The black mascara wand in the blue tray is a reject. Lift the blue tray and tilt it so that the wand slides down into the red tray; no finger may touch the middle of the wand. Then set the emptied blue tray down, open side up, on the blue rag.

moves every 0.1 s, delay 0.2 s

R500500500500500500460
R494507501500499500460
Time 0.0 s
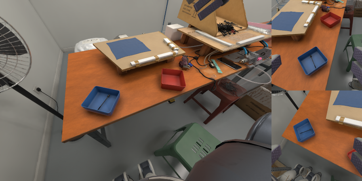C550 R534505317437574525561527575120e613513287 L444515275555556562567515427120e381519191

R484518502501498500460
R474529504502497501500
R468535505503496501500
R465539506503495501460
R463541506504495501460
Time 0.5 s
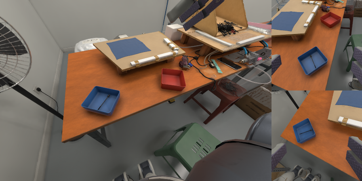C550 R527513318436573524559526577095e613514288 L444515275555556562567515427120e381519191

R462543506504495502470
R462543505504495502500
R462543505504494502500
R462542505504494502500e483503521
R462542506504494502500e480505523 Le499502502
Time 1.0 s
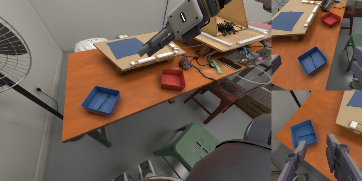C550 R509533322433571523552522583037e610515293 L444515275555556562567515427120e381519191

R462543506504493502500
R461542506505493502500
R462543505506492502500
R462543505506492502500
R463543505506491502500
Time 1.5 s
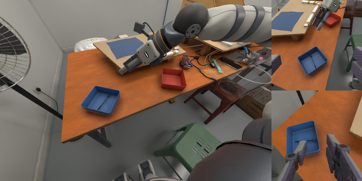C550 R491553324429568519541518589037e600515303 L444514274555556562567515427120e381519191

R465539505506492502500e469518520
R470533505506492502500
R480522503505494502500
R491513502
hold
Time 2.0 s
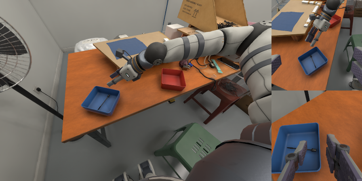C550 R474572327425565515528510596037e584522315 L444515274555556562567515427120e381519191

hold
hold
R498513500
R496526500
R494535501
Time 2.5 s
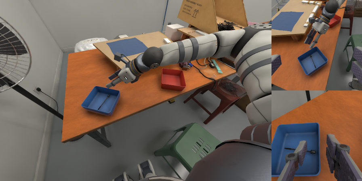C550 R473574327424564515526508596037e582524316 L444515274555556562567515427120e381519191

R494534502
R494529501
R496523501
R497513500
R499506500
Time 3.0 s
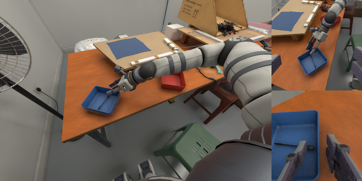C550 R470589328425564515526509596037e578532317 L444515274555556562567515427120e381519191

hold
R501500500500500500464
hold
R500500500
hold
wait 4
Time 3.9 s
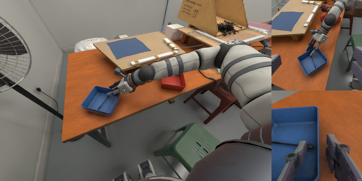C550 R469591328424564515526509596037e577534317 L444515274555556562567515427120e381519191

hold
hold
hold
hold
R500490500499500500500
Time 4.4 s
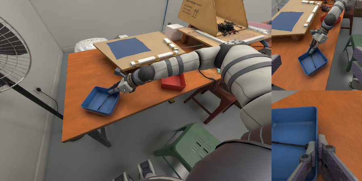C550 R469591328424564515526508596002e577534317 L444515274555556562567515427120e381519191

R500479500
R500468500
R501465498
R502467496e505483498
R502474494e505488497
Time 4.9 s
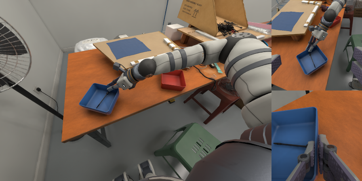C550 R469583328425564515526509596006e578529317 L444515274555556562567515427120e381519191

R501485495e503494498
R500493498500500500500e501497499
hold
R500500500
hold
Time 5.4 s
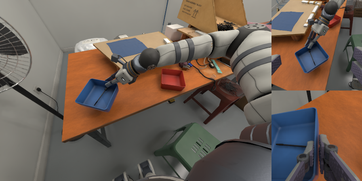C550 R470574326425564514526509596008e580524317 L443515275555556562567515427120e381519191

hold
hold
hold
hold
R515495506501500497500
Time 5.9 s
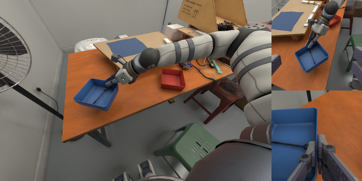C550 R470574326425564515526509596002e580524317 L443515275555556562567515427120e381519191

R531491512502500494500
R544487517503500492500
R549486519504500490500
R553485521504500488500
R556485521504500488500
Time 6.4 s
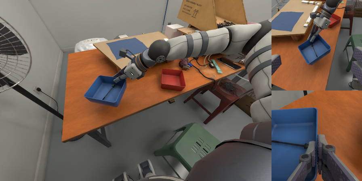C550 R482571331430569517527504596002e587520313 L443515275555556562567515427120e381519191

R556485522504500487500
R557484522505500487500
R556484522505500486500
R557484522505500485500
R556484523505500484500
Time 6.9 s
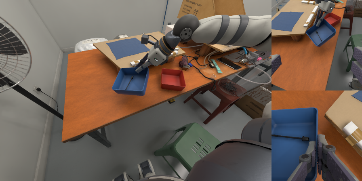C550 R506564340443579522526492596002e602517302 L443515275555556562567515427120e381519191

R556484523506500484500
R557483523507500482500
R557483522507501481500
R555484522507501480500
R551485521507501479500
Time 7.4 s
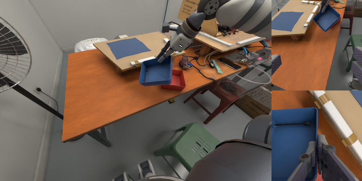C550 R536556351467589531521475595002e609517295 L443515275555556562567515427120e381519191

R547486520507501479500e499498503
R542488517507501479500
R536491515507500479500
R531492513507500478500
R525494511507500478500
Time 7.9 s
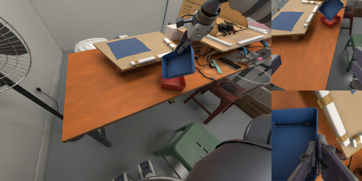C550 R557550360494591540512461591002e609516294 L444515275555556562567515427120e381519191

R520496509507501479500
R513498506508501479500
R507499504507500480500
R498501501507500480500
R491502498507500480500
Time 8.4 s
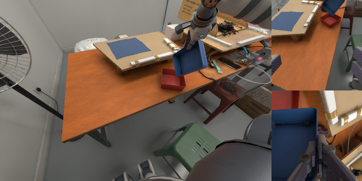C550 R569547365528581551495448585002e607514296 L444515275555556562567515427120e381519191

R483503494507500479500
R477502492507500480500
R474503491506500480500e461480524
R473504491506500480500e454475522
R475505492506500480500e449476520
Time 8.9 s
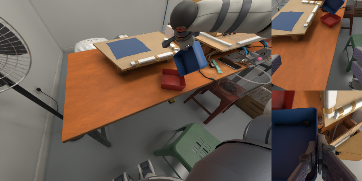C550 R564548363551563559478443579002e597510304 L444515275555556562567515427120e381519191

R476506492506500481500e447481517
R479506493505500484500e451486513
R483505494504500487500e457490509
R490504496502500492500e474495505
R496502498501500497500
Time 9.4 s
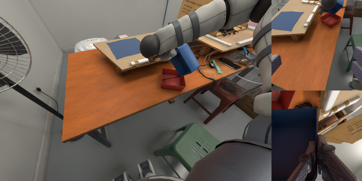C550 R551551359568535565458446573002e574500313 L443515275555556562567515427120e381519191

hold
hold
hold
hold
hold
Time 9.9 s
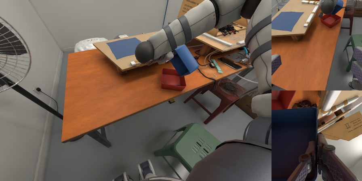C550 R549551358569531565456447572002e567498314 L444514274555556562567515427120e381519191

R509495500501501505500e512492494
R518490499502501510500e525484486 Le500497497
R527484498503501516500e538477476
R530485497503502518500e547485473
R530482498504502520500e555500472
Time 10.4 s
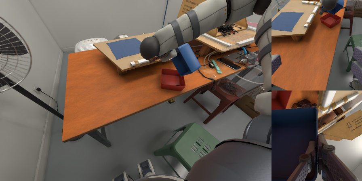C550 R553550359567535565461441571002e571497312 L443515275555556562567515427120e381520191

R527481499505503520500e556511473
R523481502505503520500
R515481505505503520500e539520480
R505480510505502520500e526520488
R496480513505502519500e514519497
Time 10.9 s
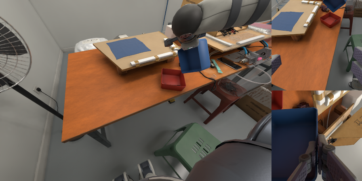C550 R567540358554552566486428568002e596496299 L444515274555556562567515427120e381519191

R489481517505502519500e503512503
R485482520505502520500
R482480523505502520500
R479481524505501520500e493500507
R476482526505501520500
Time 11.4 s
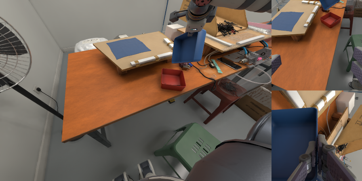C550 R564532364539561569512423562002e603503296 L444515275555556562567515427120e381519191

R474484528506501521500
R472486529506502521500
R470490530506502521500
R469496531505501520500
R468501532505501520500
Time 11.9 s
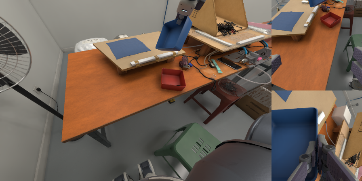C550 R552523379518566573543428555002e597501300 L444515274555556562567515427120e381519191

R468505532506501521500
R467509532506501521500
R467513531506501521500
R467518530505501521500
R468520529505502520500
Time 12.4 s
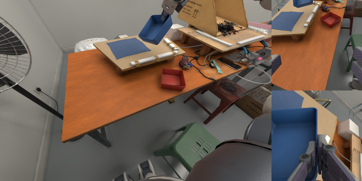C550 R537525394497563578567443548002e590501306 L444515274555556562567515427120e381519191

R469522529505502520500
R469523528505501521500
R470524526505501521500
R472524524506501521500
R474523522506502521500
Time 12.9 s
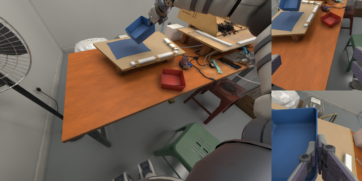C550 R522534409480553583584466542002e582507313 L444515274555556562567515427120e381519191

R476523519505502521500
R479523517505501520500
R482522514505501520500
R485523511505501519500
R488525507503501513500
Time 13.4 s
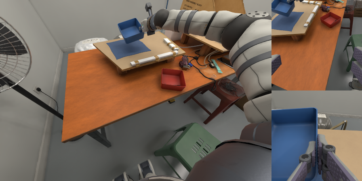C550 R511545419468536587593493537002e575518318 L444515274555556562567515427120e381519191

R490527505502500507500
R494519503501500503500
hold
hold
hold
